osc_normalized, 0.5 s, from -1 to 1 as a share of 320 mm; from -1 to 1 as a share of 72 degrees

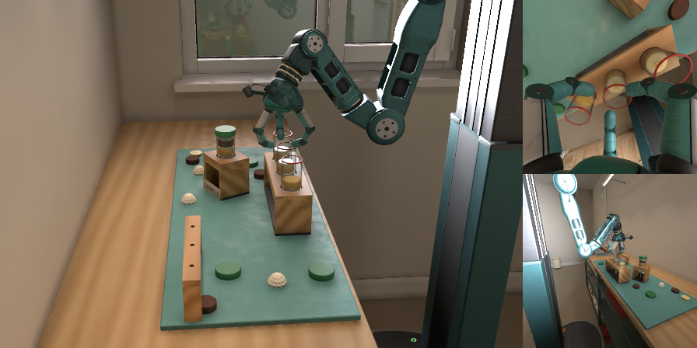R 398 6 189, 0 0 -100, -89 -46 0, 50, tips 0 -33 138, 29 17 137, -29 17 137. Base. Camera 599 1333 703, -10 -91 -40, -99 11 0

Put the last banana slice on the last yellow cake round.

[0.262, -0.176, 0.065, -0.003, -0.015, -0.064, 0.30, 0.000, 0.000, 0.000, 0.000, 0.000, 0.000, 0.000, 0.000, 0.000, 0.000, 0.000, 0.000]
